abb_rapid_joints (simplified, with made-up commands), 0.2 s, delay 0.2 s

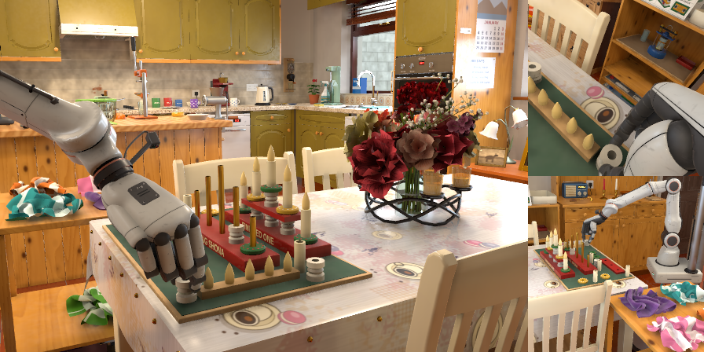R joints 5 -1 119 -39 33 62, 630 -68 822, 20 19 -96, 68 -74 -1, 12, tips 21 42 176, 22 89 177, 9 61 99, -14 57 88, -30 56 79. Torso joints 279. Camera 695 -863 1136, 8 98 -18, 100 -9 -1
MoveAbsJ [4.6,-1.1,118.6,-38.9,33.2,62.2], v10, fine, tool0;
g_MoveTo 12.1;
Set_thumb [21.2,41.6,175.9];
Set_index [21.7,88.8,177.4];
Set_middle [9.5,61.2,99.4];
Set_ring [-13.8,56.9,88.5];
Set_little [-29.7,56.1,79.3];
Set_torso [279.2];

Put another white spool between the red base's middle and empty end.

MoveAbsJ [-1.2,-3.3,114.8,-40.6,42.1,61.4], v300, fine, tool0;
g_MoveTo 0.0;
Set_thumb [22.1,55.1,172.3];
Set_index [23.5,76.1,173.7];
Set_middle [9.5,61.2,93.8];
Set_ring [-13.7,57.9,83.1];
Set_little [-29.6,57.4,75.0];
